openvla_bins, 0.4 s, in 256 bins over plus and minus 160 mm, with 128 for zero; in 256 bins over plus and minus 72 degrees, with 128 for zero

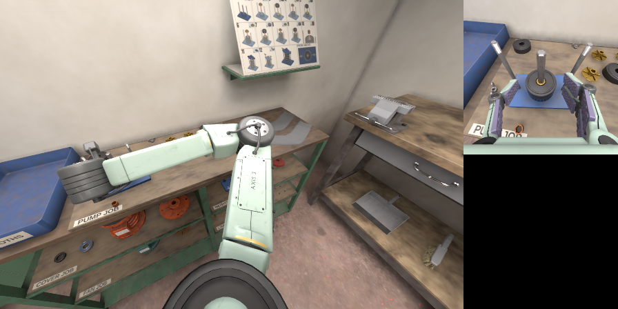R -385 49 512, -46 0 89, 82 -39 43, 80. Base. Camera 486, 0 -74 -67

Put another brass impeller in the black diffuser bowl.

138 79 96 112 118 98 171 128 128 128
